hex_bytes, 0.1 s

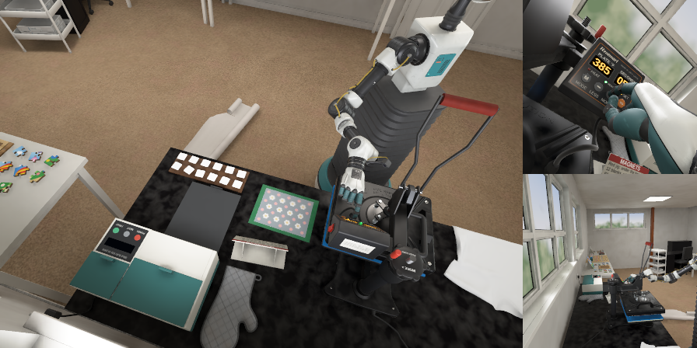R 350 848 443, -17 81 -55, -24 -58 -78, 0, tips 33 78 95, 29 108 122, 6 40 64, -10 37 59, -22 38 54. Base. Camera 1124, 4 83 56, 100 -4 0

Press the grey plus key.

7FF81383A800800800FFF800800800800800800800800800800800800800800800800800800
